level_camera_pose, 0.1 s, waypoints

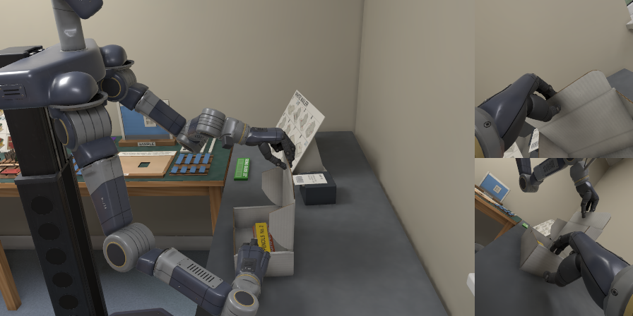R 2 683 867, 14 69 71, 12 -72 68, 47, tips 15 16 124, 24 77 125, 6 79 125, -10 41 66, -21 39 59. L 113 472 1029, 50 87 1, -87 50 -1, 0, tips 15 -37 124, 23 -51 125, 6 -51 124, -10 -40 61, -21 -39 55. Base. Camera 749, -2 40 92, 100 5 0
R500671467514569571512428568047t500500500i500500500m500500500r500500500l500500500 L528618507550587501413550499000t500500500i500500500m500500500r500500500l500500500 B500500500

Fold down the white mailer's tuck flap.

R500672467513571569514429569033i499495500m500485497l501500500 L523620507572569501431572499000t502481492i498510496m499505497r500499497l500499498 B499500500
